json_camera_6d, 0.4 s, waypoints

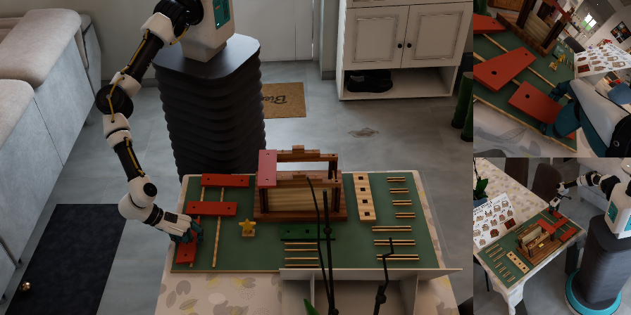R -155 259 1578, 24 74 63, 97 -14 -20, 56, tips 15 11 124, 24 82 126, 7 82 125, -10 40 66, -21 39 60. Base. Camera 1254, -9 -75 -66
{"arm": {"position": [-0.155, 0.259, 1.578], "rotation": [0.061, -0.661, 0.748, 0.969, -0.141, -0.204], "gripper": 0.056, "thumb": [0.015, 0.011, 0.124], "index": [0.024, 0.082, 0.126], "middle": [0.007, 0.082, 0.125], "ring": [-0.010, 0.040, 0.066], "little": [-0.021, 0.039, 0.060]}, "base": [0.000, 0.000, 0.000]}

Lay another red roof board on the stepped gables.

{"arm": {"position": [-0.156, 0.259, 1.578], "rotation": [0.061, -0.661, 0.748, 0.969, -0.141, -0.203], "gripper": 0.039, "thumb": [0.016, 0.031, 0.121], "index": [0.023, 0.072, 0.124], "middle": [0.006, 0.072, 0.123], "ring": [-0.010, 0.040, 0.061], "little": [-0.020, 0.040, 0.055]}, "base": [0.000, 0.000, 0.000]}
